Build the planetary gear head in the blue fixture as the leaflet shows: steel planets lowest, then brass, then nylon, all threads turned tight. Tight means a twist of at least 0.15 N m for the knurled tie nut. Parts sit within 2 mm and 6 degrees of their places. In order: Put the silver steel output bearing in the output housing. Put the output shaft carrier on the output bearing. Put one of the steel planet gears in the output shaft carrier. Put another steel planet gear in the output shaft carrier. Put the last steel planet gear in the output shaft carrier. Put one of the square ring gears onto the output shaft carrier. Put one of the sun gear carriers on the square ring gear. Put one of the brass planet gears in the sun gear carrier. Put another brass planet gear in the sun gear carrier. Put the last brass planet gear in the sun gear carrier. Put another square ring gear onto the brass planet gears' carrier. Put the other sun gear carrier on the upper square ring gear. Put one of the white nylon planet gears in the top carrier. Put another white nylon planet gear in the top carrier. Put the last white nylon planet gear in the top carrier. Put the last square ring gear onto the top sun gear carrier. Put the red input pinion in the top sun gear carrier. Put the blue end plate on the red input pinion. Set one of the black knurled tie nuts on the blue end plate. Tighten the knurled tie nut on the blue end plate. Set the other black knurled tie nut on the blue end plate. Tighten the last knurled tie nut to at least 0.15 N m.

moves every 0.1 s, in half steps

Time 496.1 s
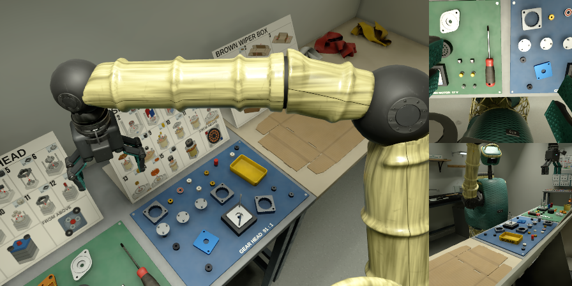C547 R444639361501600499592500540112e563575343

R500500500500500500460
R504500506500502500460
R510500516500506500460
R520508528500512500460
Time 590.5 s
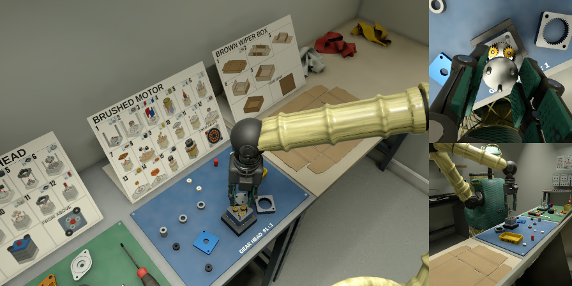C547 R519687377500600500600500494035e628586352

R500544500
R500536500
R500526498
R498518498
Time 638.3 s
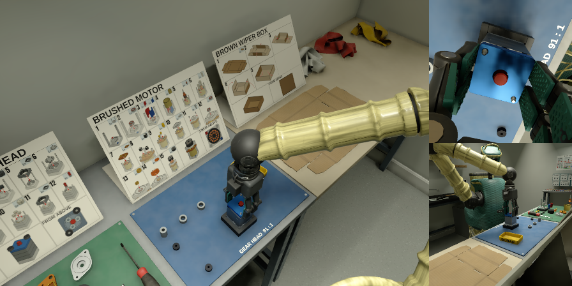C547 R519695377500600500566501425056e628589356

R500506500
hold
hold
R500500500500500500510
R500500500500500500507
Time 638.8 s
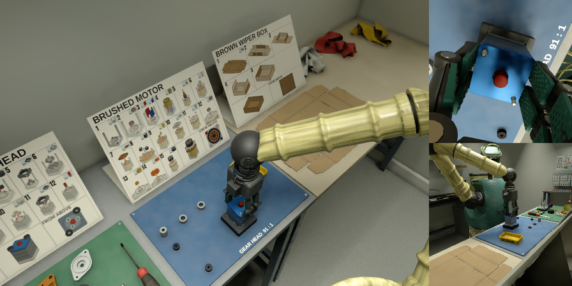C547 R519696377500600500566500425057e628589356

hold
R500500500
R500486500
R500460500
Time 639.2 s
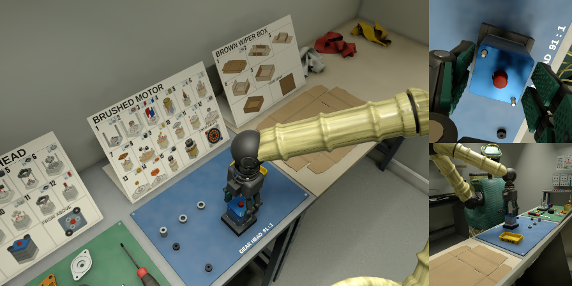C547 R519695377500600500566500425063e628589356

R494446492500492498469e510494488
R486450480500476498500
R474464468500458500500
R464476454500444500500e486506516
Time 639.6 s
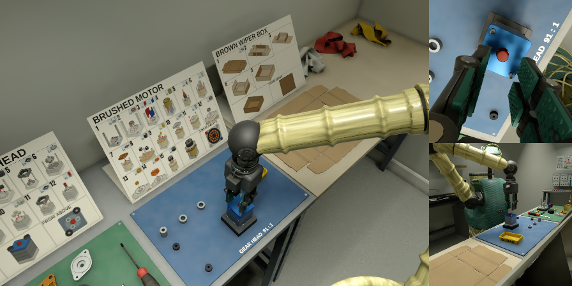C547 R516685374500600500577500437032e629588354

R460490446500434498500e476510528
R458504446500432498500e470514534
R460518446500432500500e464516536
R460532444498432500500e456518540
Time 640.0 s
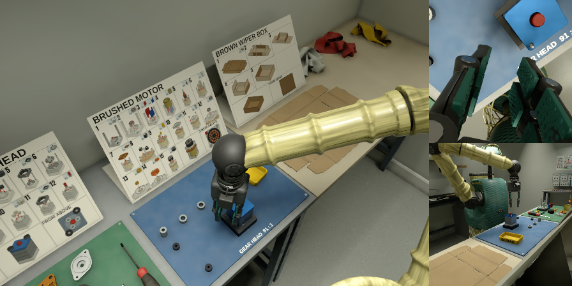C547 R508685362500600501598500481032e623591361

R458548446498432500500e448520544
R458562448500434500500e440524548
R462568450500436500500e436526548
R466568454498442500500e436528544
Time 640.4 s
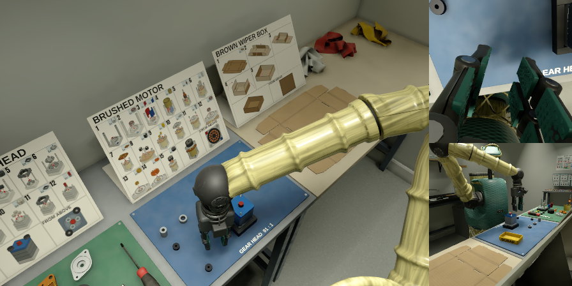C547 R499697351501600501595499531032e609595370

R472558462498454500500e446524536
R478542472500466502500
R486526482500478502500
hold
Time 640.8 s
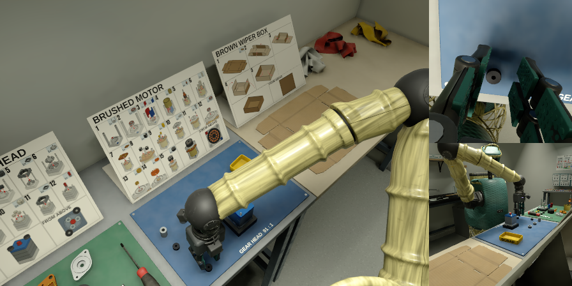C547 R495706344500600501583499555032e599599376

R498502498498498500500
hold
R500500500500500500500
R500506500
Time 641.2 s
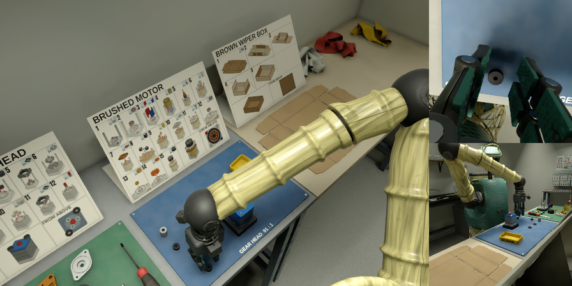C547 R494707344500600500583500556032e599599376

R498518500
R498524500
R498522500
R500516500e494508508
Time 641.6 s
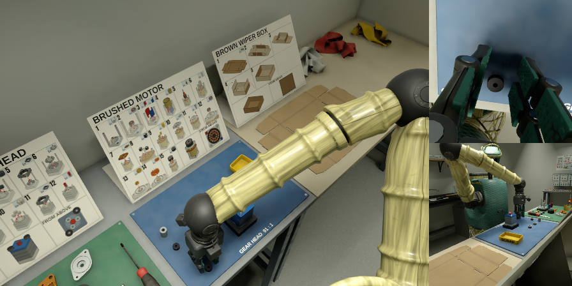C547 R494711344500600500583500556032e597600377

R500512500
R500508500
hold
hold
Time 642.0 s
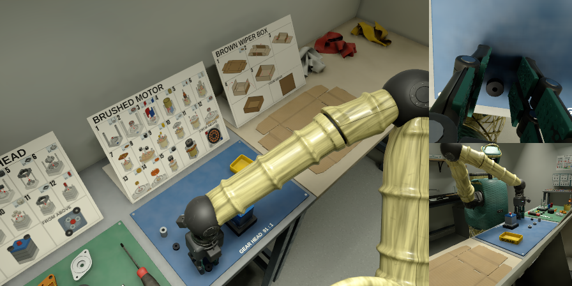C547 R494713344500600500583500556032e596601378

R500500500500500500481
hold
hold
hold
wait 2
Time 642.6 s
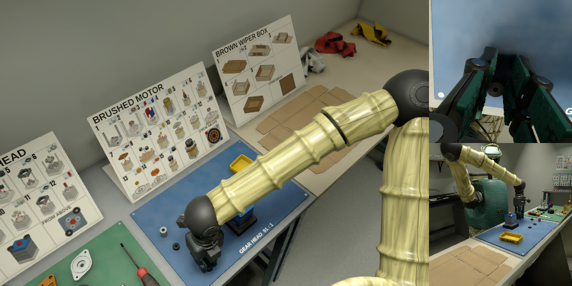C547 R494713344500600500583500556019e596601378

R498482500
R500464502
R508448514500490500500e540500496
R516440530500480500500e558514502
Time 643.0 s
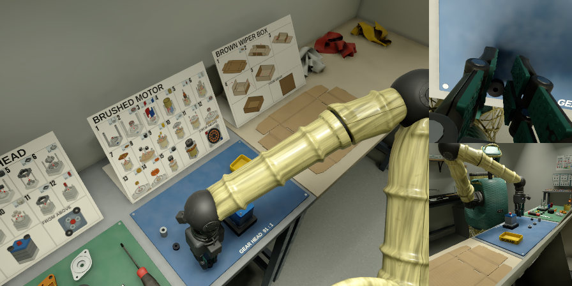C547 R495706345500600500581500559019e601600376

R526434548500470500500e572524505
R532430560500462500500e576528505
R534430566500458500500e574530505
R534434566502458498500e564532506
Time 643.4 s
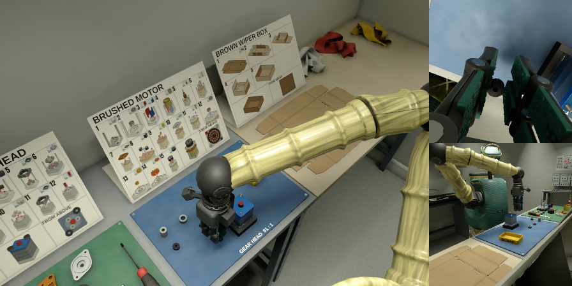C547 R501692357499600499563501578019e617606378

R534442566502458498500
R532452566502456498500
R532462566502456498500
R532472564502458498500e540534510
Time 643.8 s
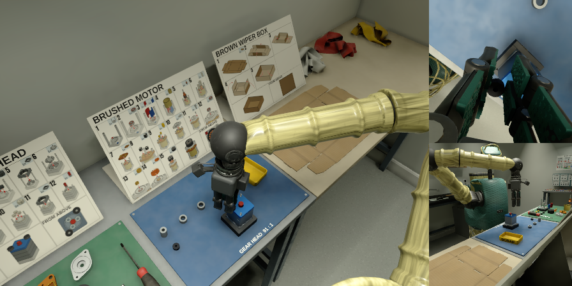C547 R508681372500600500535500594019e628613379

R530480558500464500500e534536512
R526486554500468500500e528532510
R520492540502474498500
R514496528502480498500
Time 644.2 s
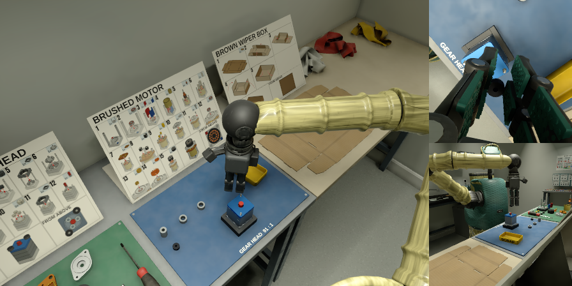C547 R514678383500600500511500599019e635619381

R506498514
R502500504
hold
hold
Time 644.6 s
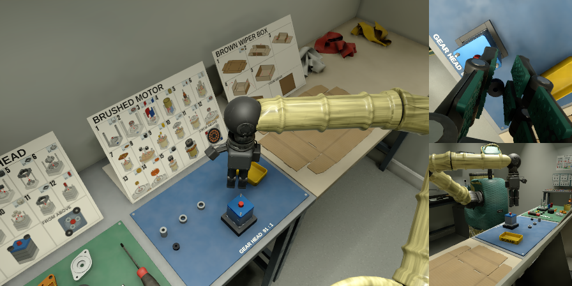C547 R515677385500600500507500600019e635620381

hold
hold
R498508498
R496518498
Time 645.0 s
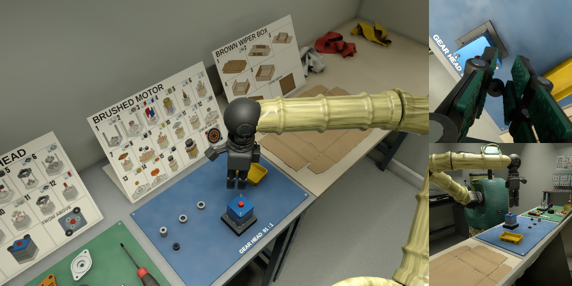C547 R515679385500600500507500600019e635620381

R498530500
R498538500e500516510
R500534500e502518510
R500528500
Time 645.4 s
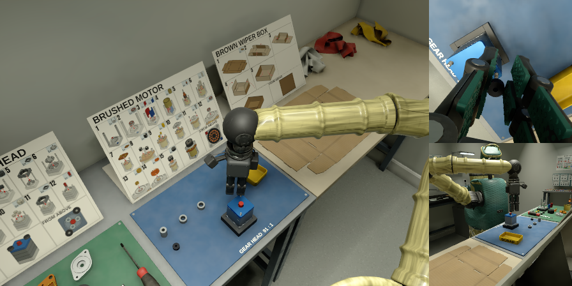C547 R515686385500600500507500600019e635623383

R498520498
R498518498
R498514500
R500512500
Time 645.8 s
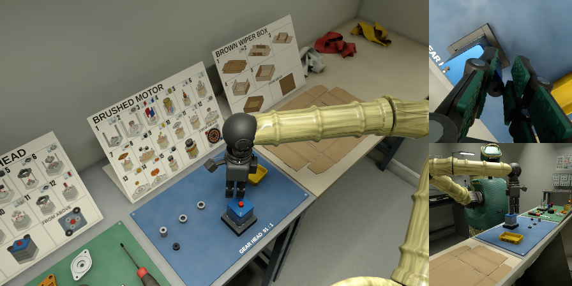C547 R515690385500600500507500600019e635624384

R500508500
R500508500
hold
hold
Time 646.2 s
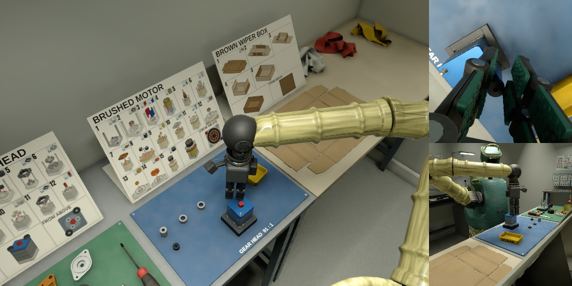C547 R515691385500600500507500600019e635624384

hold
R500500506500538500500e502494496
R502500510500576500500
R504500512500596500500e504472482
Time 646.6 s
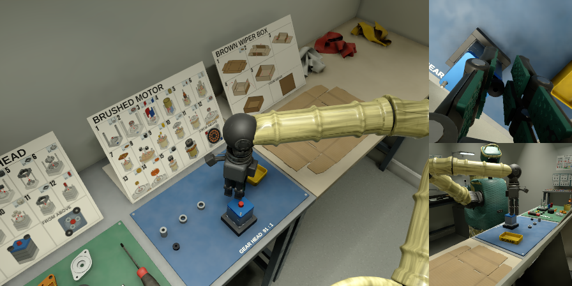C547 R515691386500600500542500591019e635622383

R508500512500602500500e506470480
R510500510500606502500e506468476
R512500508500606500500e506466474
R514500506500606500500e506466472
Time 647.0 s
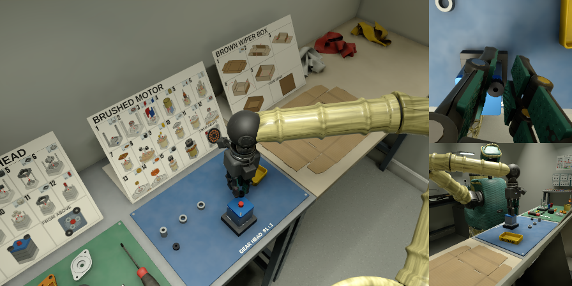C547 R518691389500600500594500535019e636616378

R514498502500604500500e506464470
R514498498500606500500e504462468
R512498496500604500500e502460466
R512498494500604500500e500458462
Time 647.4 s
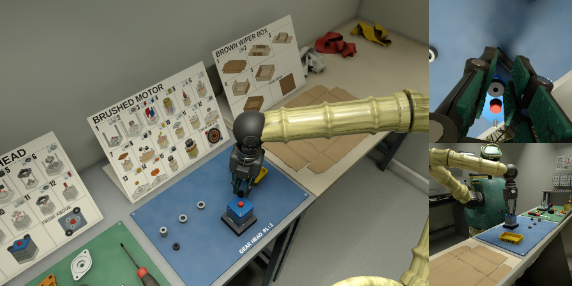C547 R521691389500600500591500459019e637608371

R510498490500606500500e496454460
R508498488500606502500e494452458
R506498486500606502500e488448454
R504498484500608502500e482446450
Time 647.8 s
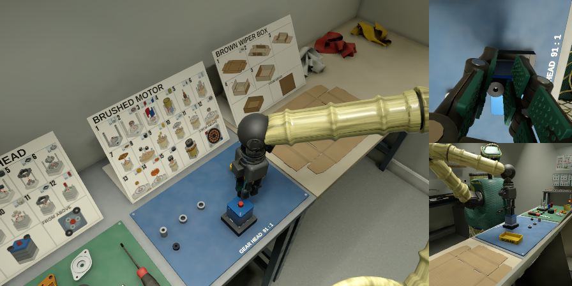C547 R523691386500600500535500406019e636598362

R500498486500600500500e476446452
R498498490498574500500e472450456
R496498492500546500510e460438442
R496498496500522500503e466448450
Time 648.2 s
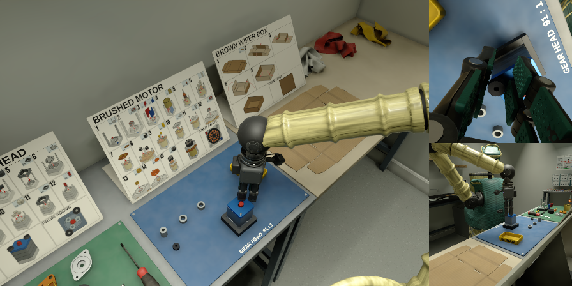C547 R523691384500600500488500401027e630586352

R498496500
R500496502
R502492502500492500500
R500492504502456500500e522524522
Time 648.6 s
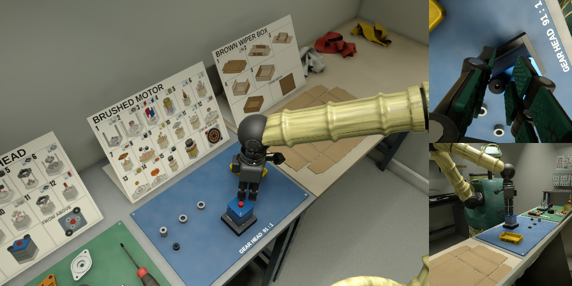C547 R523690384500600500493500400022e628584349

R498494512502418500500e534548546
R498500518500396500500e534560560
R492502518500386500500e526562562
R488500512500384500500e518560558
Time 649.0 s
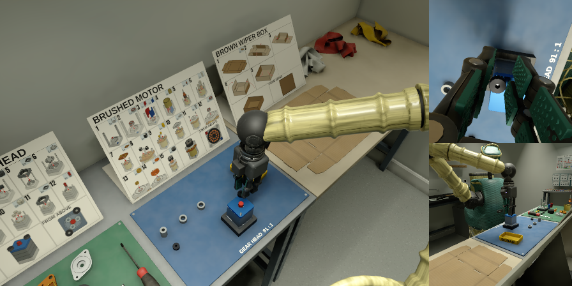C547 R522689388500600500565500424022e635595360

R486500510502386498500e510556552
R484500508502388498500e504550546
R482500504500386500500e500548544
R482500500500388500500e498544540
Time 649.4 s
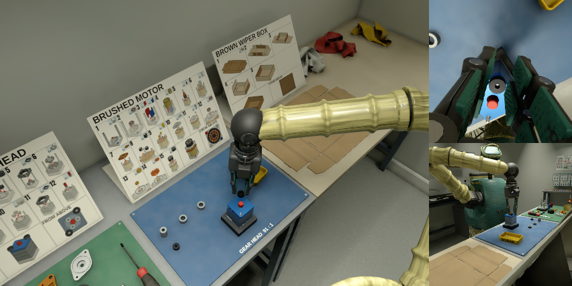C547 R519689389500600500600500498022e636606370

R484502498500388500500e496542536
R482502494500386498500e494540534
R484502490502388498500e494538532
R488504488500408500500e498530524
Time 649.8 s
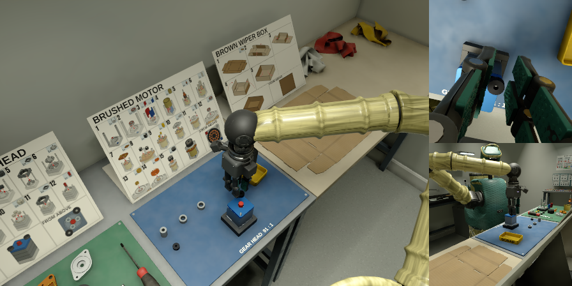C547 R516690388500600500570500572022e635615378

R494508490500438500500e498522518
R498508496500468500500
R498504498500488500500
hold
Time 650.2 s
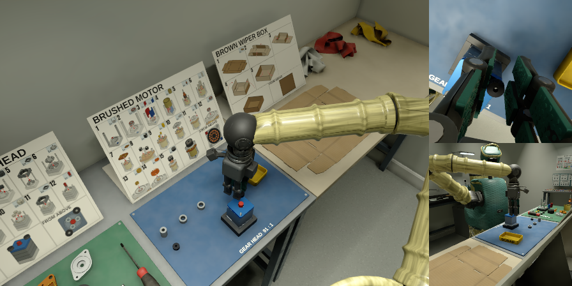C547 R515691387500600500553500585022e635618380

R500500500500500500500
R500500500
R500500500500500500491
hold
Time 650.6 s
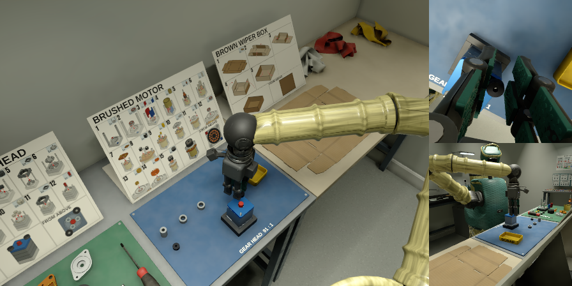C547 R515691387500600500553500585019e635618380

hold
hold
hold
R502500502500526500500
R506500508500568500500e502480484
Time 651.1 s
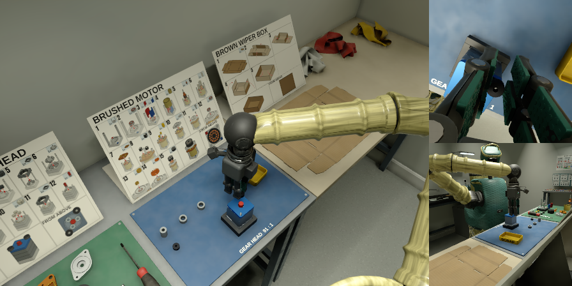C547 R516691387500600500564500577019e635617380

R510500510500598500500e504472476
R514500508500610500500e504464470
R514500506500612500500e504460468
R516500502500612500500e504458464
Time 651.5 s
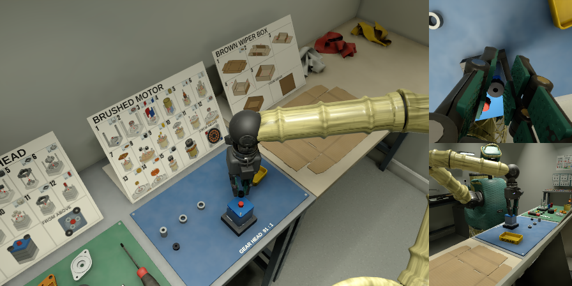C547 R519691389500600500600500507019e636610374

R516500498500612500500e502456460
R514500494500612500500e498452458
R512500492500614500500e494448456
R510498488500612500500e488446452
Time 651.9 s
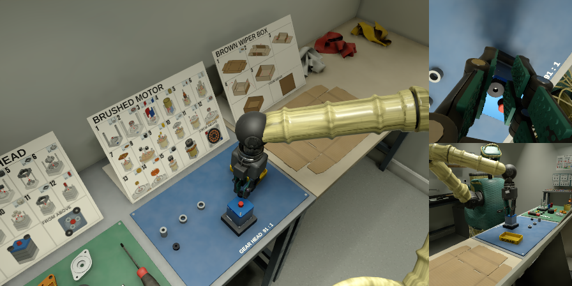C547 R522691388500600500572500430019e636601365

R508498486500614500500e482442446
R504498484500616500500e474438442
R500498484500608500500e470440444
R498498488500576502500e474454456
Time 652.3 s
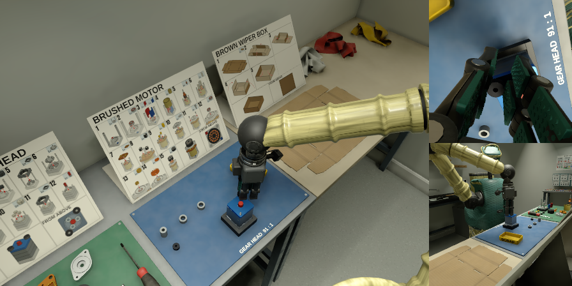C547 R524691385500600500501500400019e631588353

R498498494500546502510e480468468
R498498498500520500503
R498496500500506500504
R498494500
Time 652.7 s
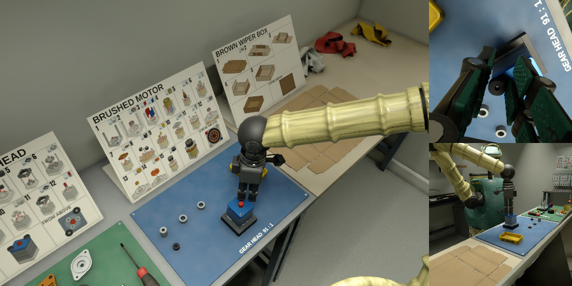C547 R524691384500600500486500401023e628584349

R500492502500486500500
R500494506500448500500e522530528
R498498514500412500500e534552550
R496500518500394500500e532562560
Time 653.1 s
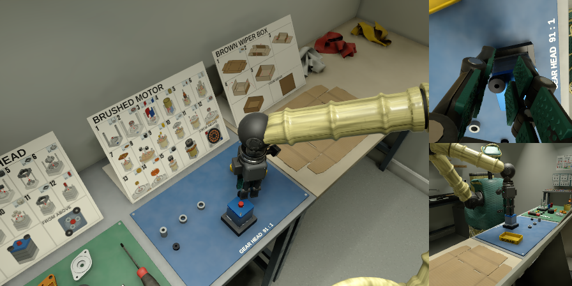C547 R524690386500600500531500405023e632589354

R492500516502388500500e524562558
R488500512502388498500e516558554
R486500510500388498500e508554550
R484500508500388498500e504550546
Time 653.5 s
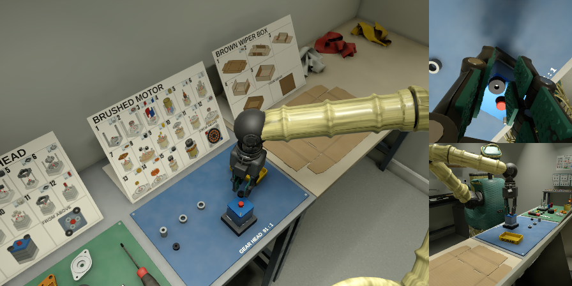C547 R521690389500600500591500459023e636602366

R482500504500388500500e500546544
R480500498500386500500e498542540
R482502496500388500500e496540536
R484502494500388500500e496542534
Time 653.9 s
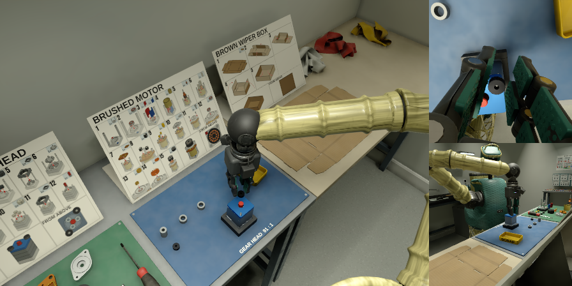C547 R517690389500600500591500540023e636611375

R486502490502388500500e496538530
R490504490502410500500e496532524
R492508492500440500500
R496508494500470500500
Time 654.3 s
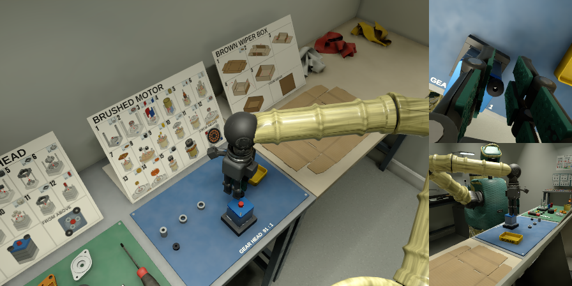C547 R515691387500600500555500584023e635618380

hold
hold
hold
R500500502500500500490
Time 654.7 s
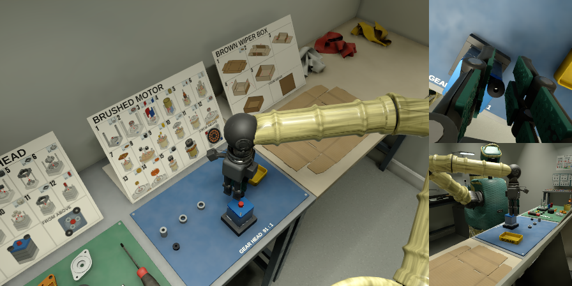C547 R515691387500600500553500585023e635618380

hold
hold
hold
R500500500500502498500
R502500504500530500500
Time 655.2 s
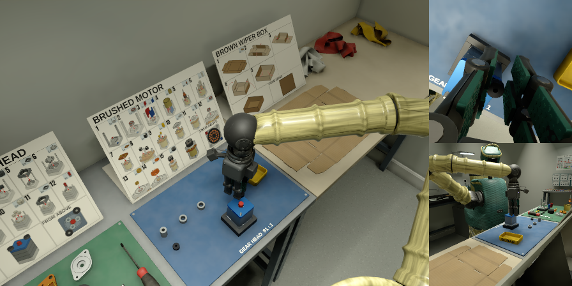C547 R515691387500600500553500585019e635618380

R508500508500572500500e504480484
R512500510500600500500e506472476
R514500508498610500500e504464472
R516500506500610500500e504460468
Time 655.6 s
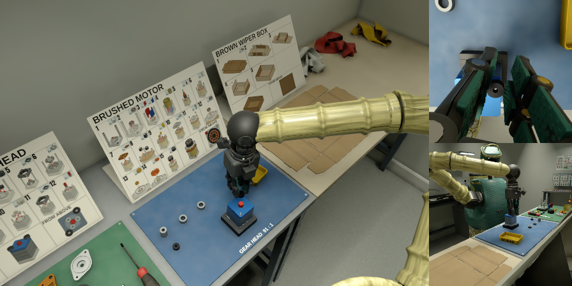C547 R518691389500600500594500535019e636613376

R516500502500612500500e502458464
R516500498500614500500e500456460
R514498494500614500500e496452458
R512498492500612500500e492448456
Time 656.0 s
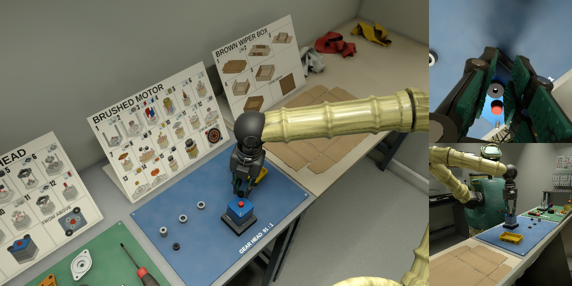C547 R521692389500600500589500454019e636603367

R510498488500614500500e486446452
R508498486500616500500e482442446
R504498484500616500500e474438442
R500498486500604500500e470440444
